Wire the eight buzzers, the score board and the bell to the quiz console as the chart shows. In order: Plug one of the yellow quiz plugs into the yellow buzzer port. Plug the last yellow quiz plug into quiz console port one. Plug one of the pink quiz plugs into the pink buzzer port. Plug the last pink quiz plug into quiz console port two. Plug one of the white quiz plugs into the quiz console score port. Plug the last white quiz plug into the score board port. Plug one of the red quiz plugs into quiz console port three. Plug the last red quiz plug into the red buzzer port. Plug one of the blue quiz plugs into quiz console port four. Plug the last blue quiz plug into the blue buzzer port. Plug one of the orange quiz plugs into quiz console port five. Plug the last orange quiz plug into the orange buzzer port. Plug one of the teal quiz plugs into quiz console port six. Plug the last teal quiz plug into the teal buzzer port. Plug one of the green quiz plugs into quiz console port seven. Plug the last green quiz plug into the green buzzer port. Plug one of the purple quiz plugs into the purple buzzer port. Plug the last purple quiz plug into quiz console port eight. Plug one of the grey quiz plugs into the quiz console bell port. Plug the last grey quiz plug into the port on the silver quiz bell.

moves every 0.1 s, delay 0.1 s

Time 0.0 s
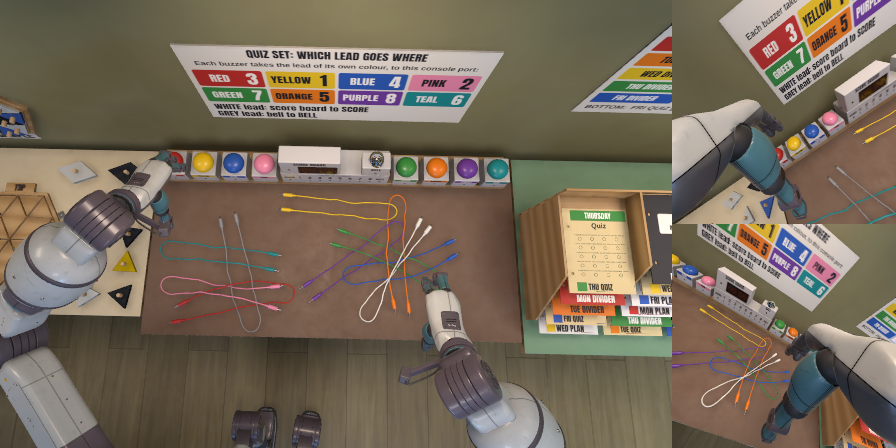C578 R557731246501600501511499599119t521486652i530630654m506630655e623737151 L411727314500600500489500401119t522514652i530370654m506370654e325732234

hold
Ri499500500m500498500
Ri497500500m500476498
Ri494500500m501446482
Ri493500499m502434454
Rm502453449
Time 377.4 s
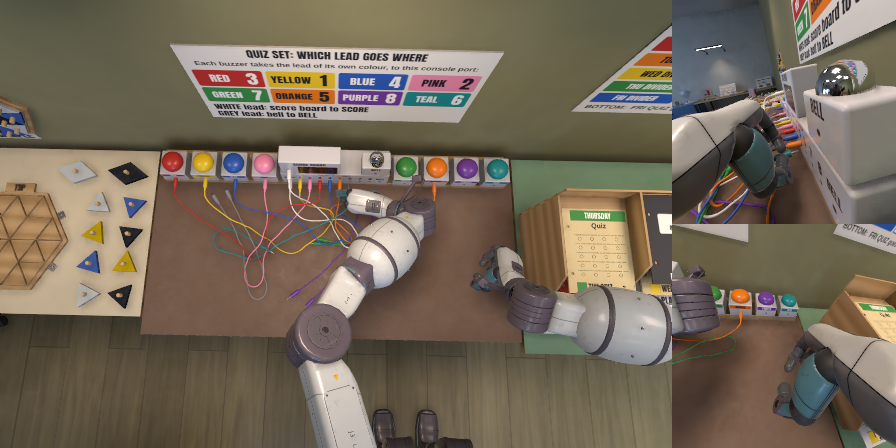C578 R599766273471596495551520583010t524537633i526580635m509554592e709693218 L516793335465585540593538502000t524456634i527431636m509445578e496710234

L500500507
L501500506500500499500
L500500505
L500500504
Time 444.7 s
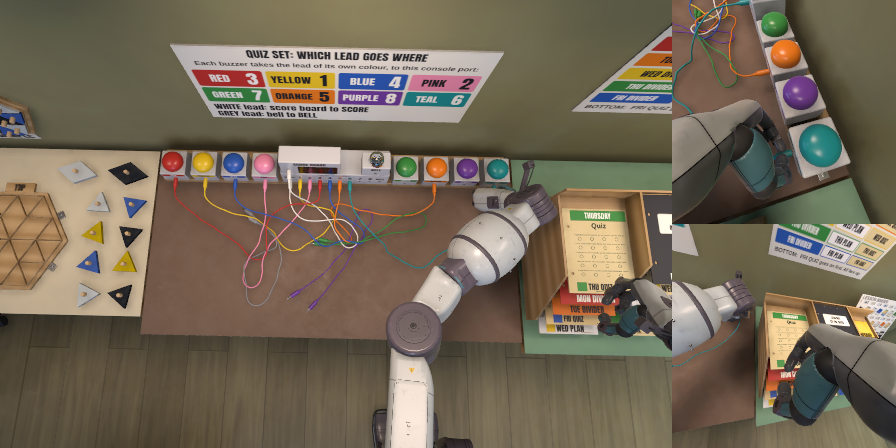C578 R648721247475596484549527583010t524537633i526580635m509554592e746673173 L627796337547579538586449499000t524455633i527431637m509445579e547723236

L502498507e506492501
L502498508t504481490i505521486m500499499e507494501
L502498509e507495500
Le506496500
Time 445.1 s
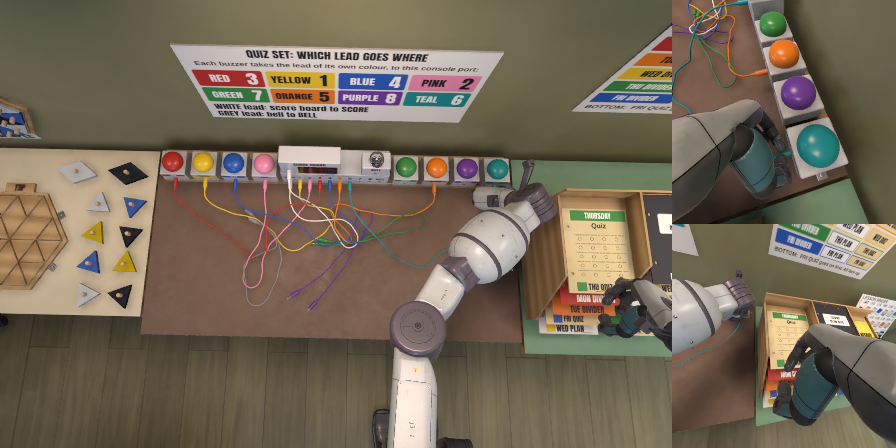C578 R648720247475596484549526583010t524537633i526580635m509554592e746673173 L627796337548579538586449500000t522455633i527430637m509444579e548721236

hold
hold
hold
L501499504
L500499502
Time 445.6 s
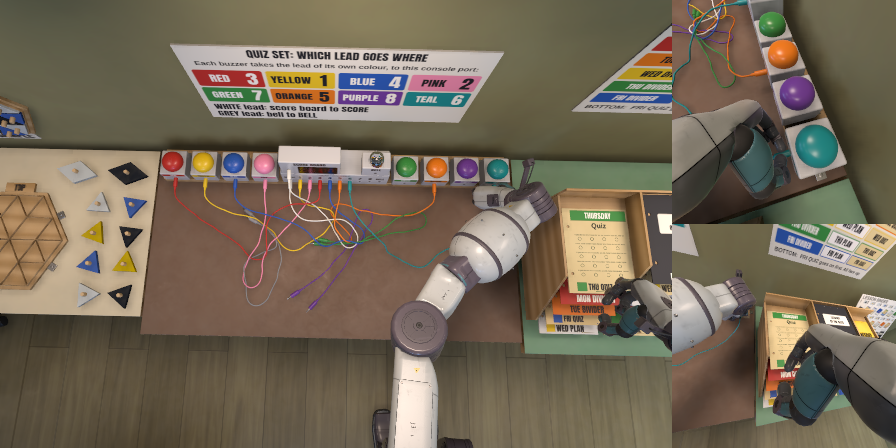C578 R648720247475596484549526583010t524537633i526580635m509554592e746673173 L627796338548579538586449500000t522454633i527430637m509444578e548721236

L500500500
L500500498
L500500498
hold
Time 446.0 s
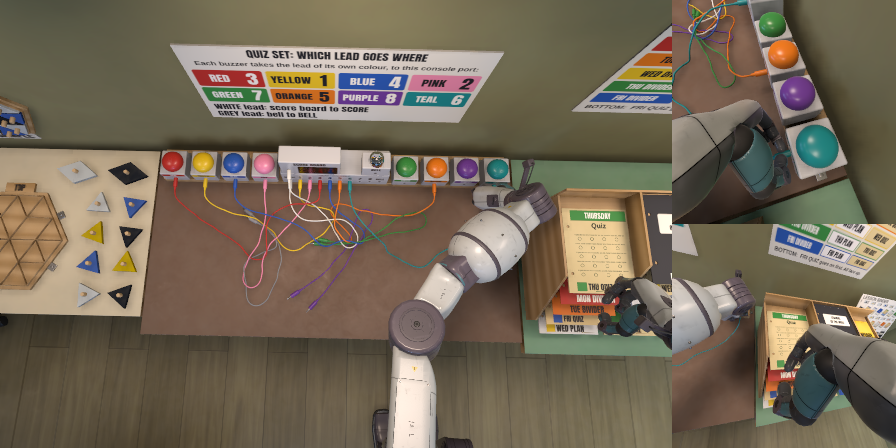C578 R648721247475596484549527583010t524537633i526580635m509554592e746673173 L627796337548579538586449499000t522455633i527431637m509444578e547721236

Lt504484491i504518488
Lt503488494i503514491m500500498
Lt503490494i503513492m500500499
Lt501495497i501507496
L499500501t499500500i499500500m500500501
Lt499500500i499499500
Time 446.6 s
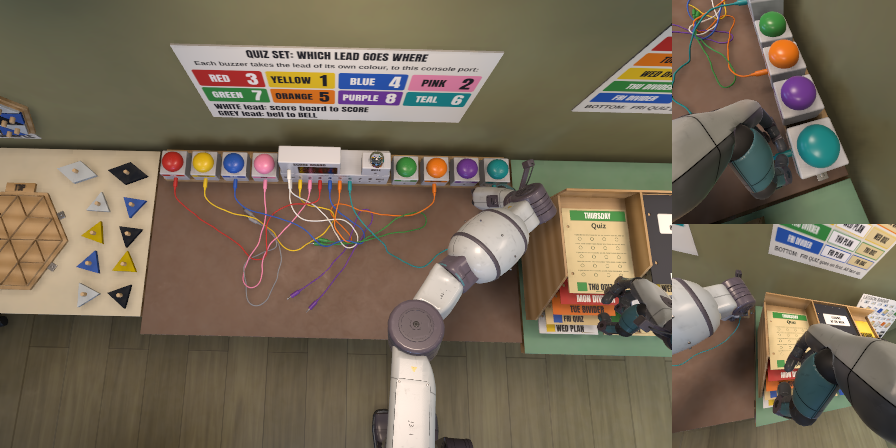C578 R648721247475596484549527583010t524537633i526580635m509554592e746673173 L627796337548579538586449499000t522456633i527431637m509444577e547721236

Lt500501500
L500501500i500499500
Lt501501500i500498500
L499498498t500505500i499494500m500500501
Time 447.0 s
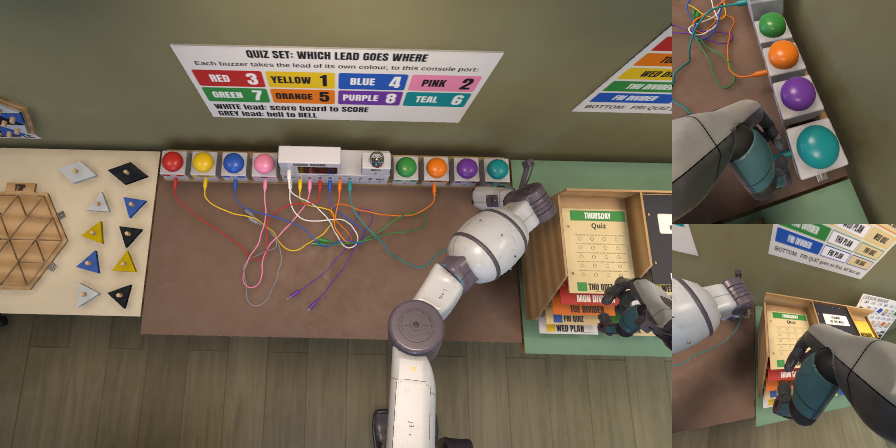C578 R648721247475596484549527583010t524537633i526580635m509554592e746673173 L627796337548579538586449499000t522457633i527430637m509444578e547722236

L495493494t501509500i499490499m500501506
L494486489t501509500m500503509
L495482484t501504500m500502509
L500479476500501500500t501499500i500499499m500500507
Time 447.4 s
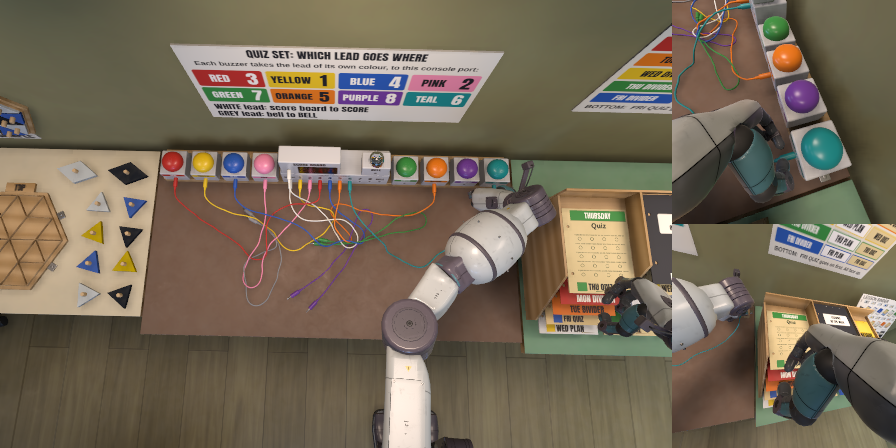C578 R648721247475596484549527583010t524537633i526580635m509554592e746673173 L625791333548579538586449499012t524466633i526420636m509446587e540721237

L503479469500502502500m500499506e478494503
L505481463500504504500e481492503
L504484459500506507500e486492503
L502490462500507509500e490495501
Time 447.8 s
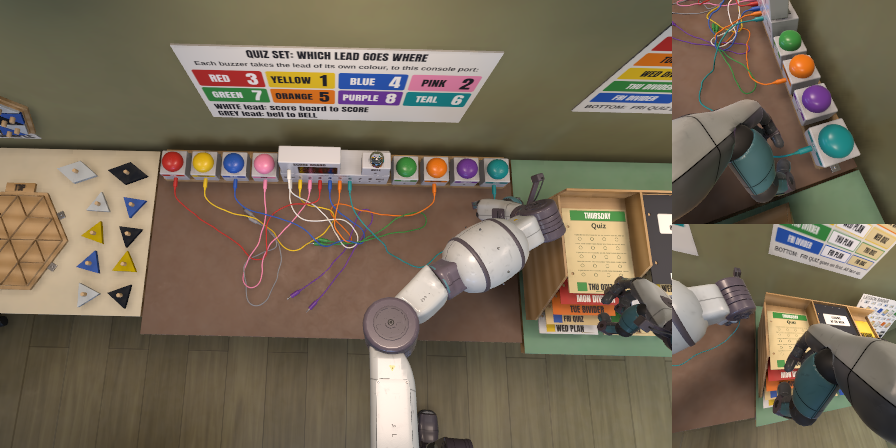C578 R648721247475596484549527583010t524537633i526580635m509554592e746673173 L626784319545581537588454495011t524464633i526420635m509445592e531719238

L501493470500506508500e494495501
L500497482499504505500
L500498492
hold
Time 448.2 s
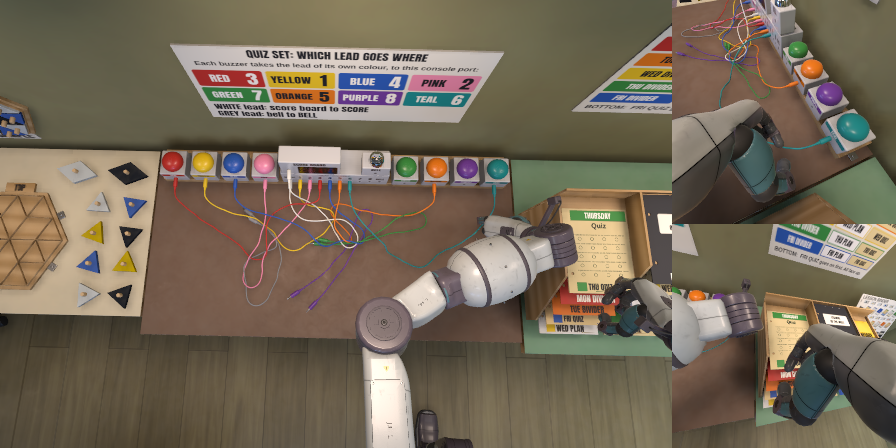C578 R648721247475596484549527583010t524537633i526580635m509554592e746673173 L626782310541584535591460489011t524464633i526420635m509445593e529718238

L501500500
hold
hold
hold
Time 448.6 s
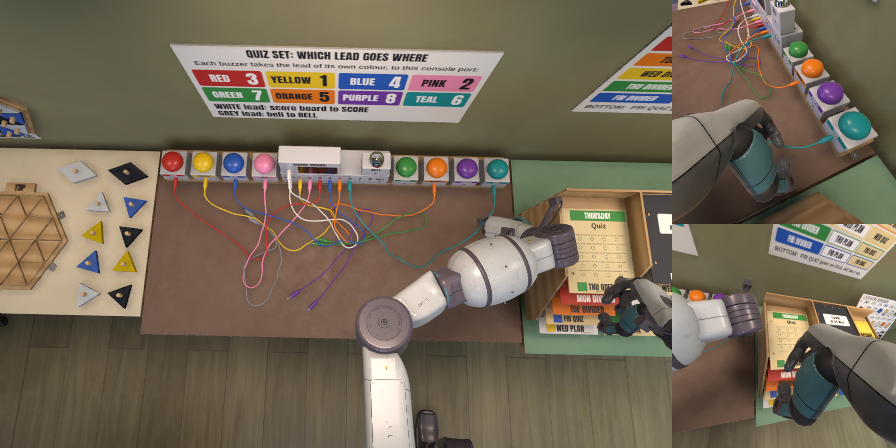C578 R648721247475596484549527583010t524537633i526580635m509554592e746673173 L627782310541585534591460489011t524464633i526420635m509445593e529718238

L491499499500504501500
L482497499501509502500
L469495499501514502500
L462494497501517502500e450490498
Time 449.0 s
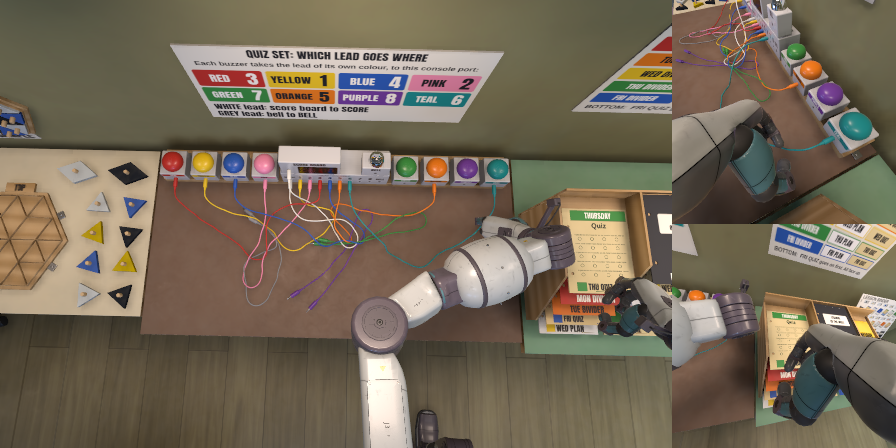C578 R648721247475595484549527583010t524537633i526580635m509554592e746673173 L621781309542585530590463479011t524464633i526420635m509445593e521717238

L457493497501519503500e444487496
L457493497502520503500e444486493
L457494497502520503500e445488489
L458495497502520502500e446489486
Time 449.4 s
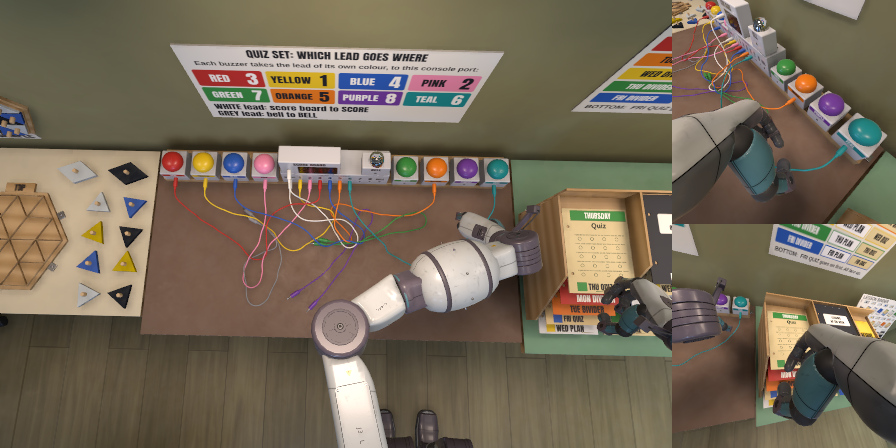C578 R648721247475596484549527583010t524537633i526580635m509554592e746673173 L603779307546587521583467454010t524464633i526420635m509445593e499712235

L458496497502520502500e448490484
L458499497502521502500e449491481
L458501497502521502500e451492479
L459503497502520501500e453492477
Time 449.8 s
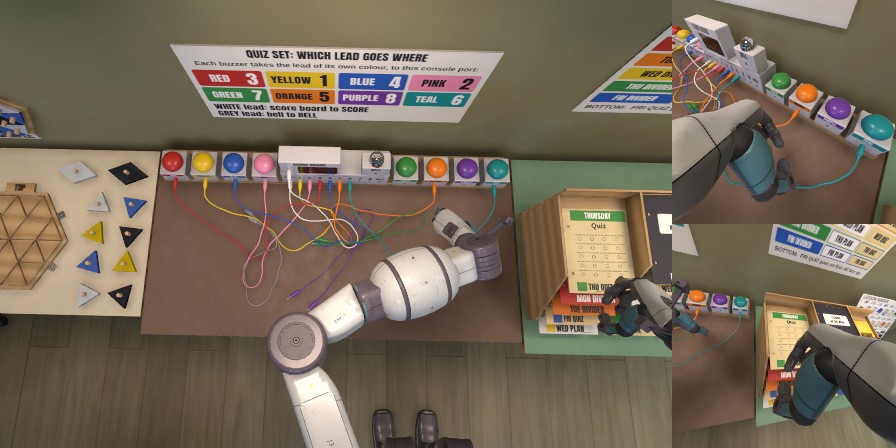C578 R648721247475596484549527583010t524537633i526580635m509554592e746673173 L587778305547588510567472431010t524464633i526420635m509445593e479708228

L459506497503520501500e456494476
L459508498503520501500e458495475
L460511497503520501500e461496474
L460512497503520500500e464497474
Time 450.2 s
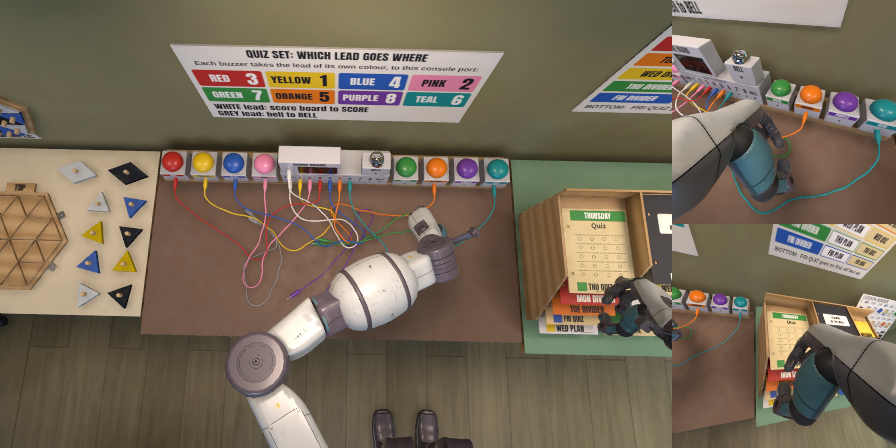C578 R648721247475596484549527583010t524537633i526580635m509554592e746673173 L571781304546589501546477414010t524464633i526420635m509445593e462705218

L460513497503520499500e467496474
L460515497503520499500e470497475
L460515498503519499500e473497476
L461515498503518500500e477496479
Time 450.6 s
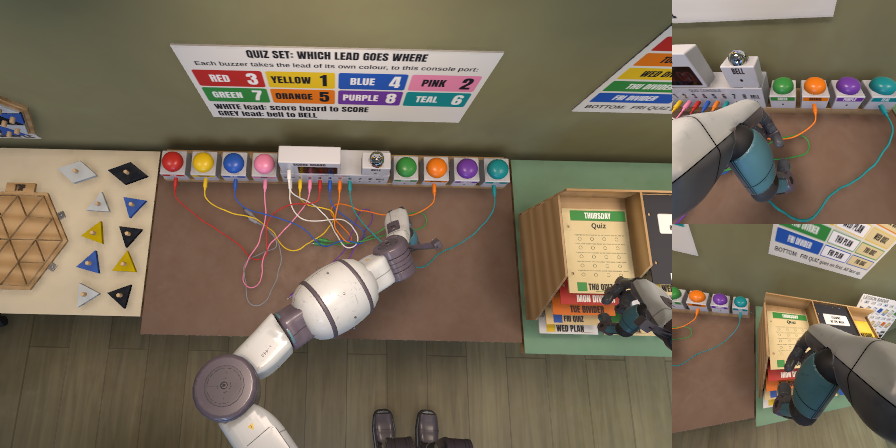C578 R648721247475596484549527583010t524537633i526580635m509554592e746673173 L557786302546589493523480405010t524464633i526420635m509445593e450704208

L467514498502514499500e483497483
L475511498501509499500e488498488
L486507498
L495503499
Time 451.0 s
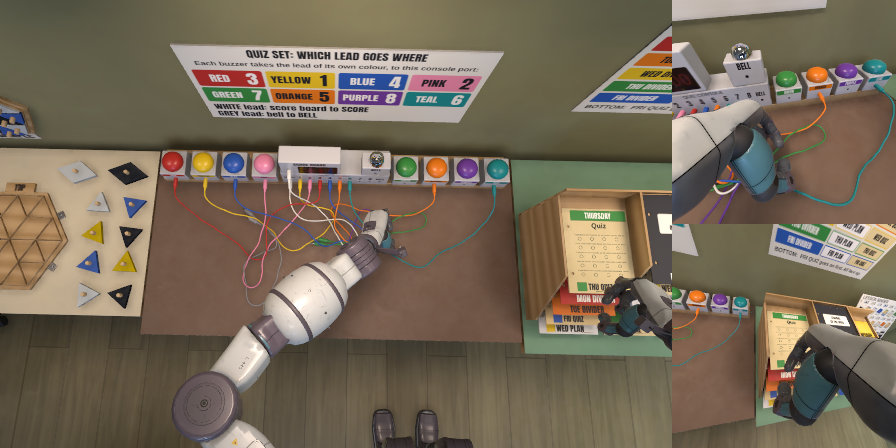C578 R648721247475596484549527583010t524537633i526580635m509554592e746673173 L544791301544589487506483402010t524464633i526420635m509445593e444703202

L500499501
hold
hold
hold
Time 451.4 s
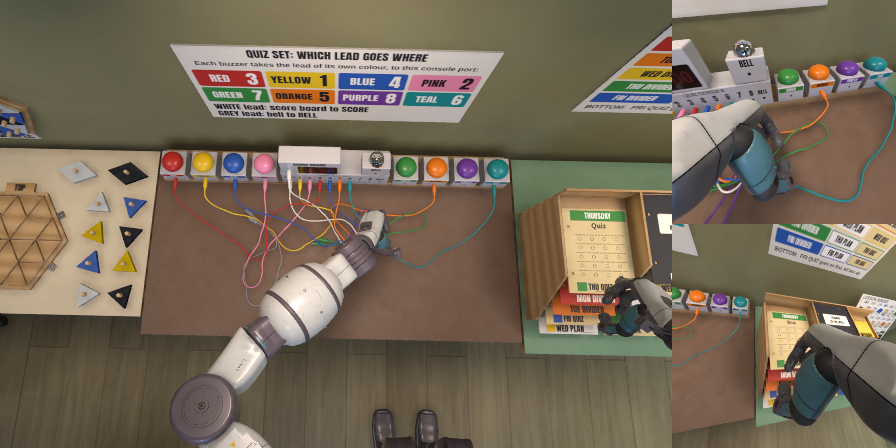C578 R648721247475596484549527583010t524537633i526580635m509554592e746673173 L544791301544589487506483402010t524464633i526420635m509445593e444703202

L507509501
L515518501
L520526501
L518526502
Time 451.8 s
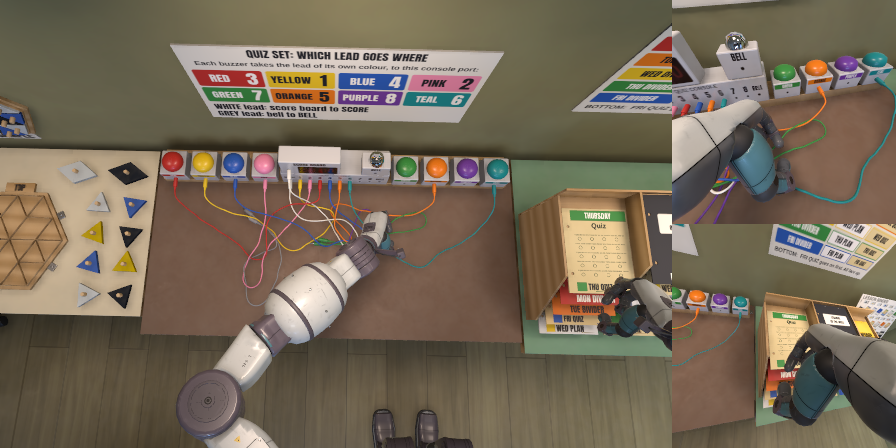C578 R648721247475596484549527583010t524537633i526580635m509554592e746673173 L548797301544589487506482402010t524464633i526420635m509445593e448707205

L511525501e511512507
L505520500e508508505
L509514499
L517510498
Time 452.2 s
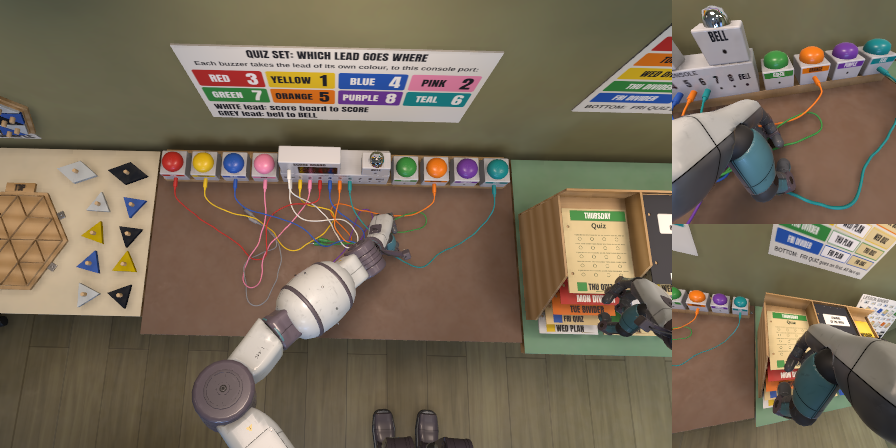C578 R648721247475596484549527583010t524537633i526580635m509554592e746673173 L553806301545589487506482402010t524464633i526420635m509445593e452711207

L525504497
L531502496i500500501
L534502496
L533502496e517506512
